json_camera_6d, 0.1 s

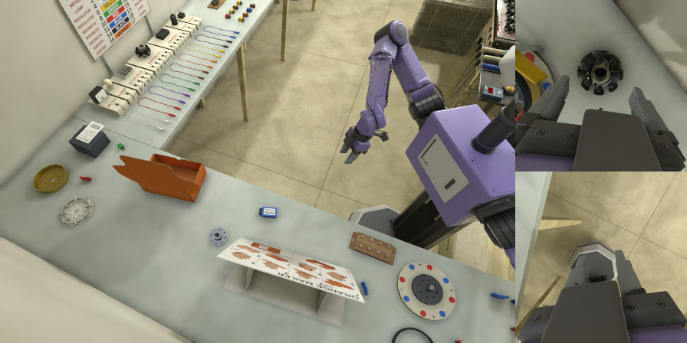R 351 -62 1143, -17 55 82, -19 -83 52, 43. L 600 710 741, 7 68 73, -98 17 -6, 94. Base. Camera 1105, -3 -52 -85
{"right": {"position": [0.351, -0.062, 1.143], "rotation": [-0.967, 0.066, -0.245, -0.188, -0.833, 0.520], "gripper": 0.043}, "left": {"position": [0.600, 0.710, 0.741], "rotation": [0.171, 0.709, -0.684, -0.983, 0.174, -0.065], "gripper": 0.094}, "base": [0.000, 0.000, 0.000]}

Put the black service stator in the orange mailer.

{"right": {"position": [0.351, -0.061, 1.143], "rotation": [-0.967, 0.066, -0.245, -0.188, -0.834, 0.519], "gripper": 0.043}, "left": {"position": [0.604, 0.732, 0.764], "rotation": [0.180, 0.705, -0.686, -0.981, 0.177, -0.076], "gripper": 0.094}, "base": [0.000, 0.000, 0.000]}
